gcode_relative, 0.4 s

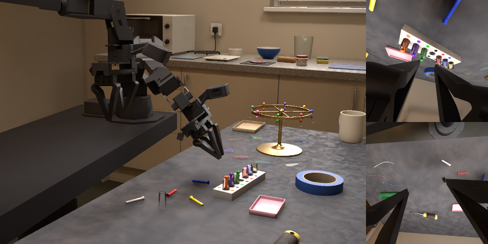R 350 -236 220, 6 -9 -99, -7 99 -10, 66. L 507 -11 90, 63 3 -77, -5 100 0, 26. Camera 789 -1101 433, -32 92 -23, 94 33 1

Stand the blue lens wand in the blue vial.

T2 G91 G1 X-25.9 Y15.9 Z-31.3 A-8.4 B28.1 C-10.6 S25.5
